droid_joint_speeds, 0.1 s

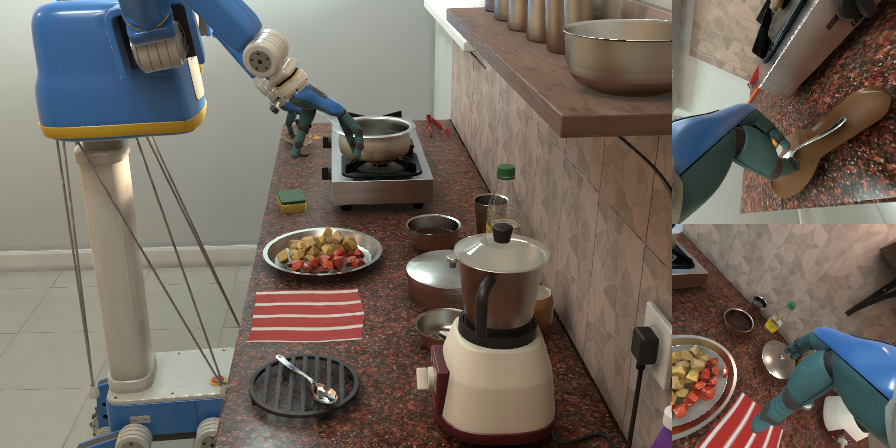R joints 9 142 -46 128 -30 6 155, 401 -462 289, 0 0 -100, 100 0 0, 96, tips 15 -12 123, 21 106 124, 4 106 125. L joints 5 96 -54 105 12 -34 84, 392 583 40, -7 29 -95, -97 -26 0, 10, tips 15 -29 125, 15 -64 126, 6 -44 74. Torso joints 687. Base. Camera 288 -1967 736, 8 93 -37, 100 -10 -3

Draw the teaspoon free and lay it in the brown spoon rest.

[0.01, 0.00, -0.01, 0.00, 0.00, 0.00, 0.00, 0.00, 0.000, 0.000, 0.000, 0.000, 0.000, 0.000, 0.000, 0.000, 0.000, 0.02, 0.41, 0.06, 0.28, 0.27, 0.04, -0.02, 0.88, 0.000, 0.000, 0.000, 0.000, 0.000, 0.000, 0.000, 0.000, 0.000, 0.000, 0.000, 0.000, 0.00]
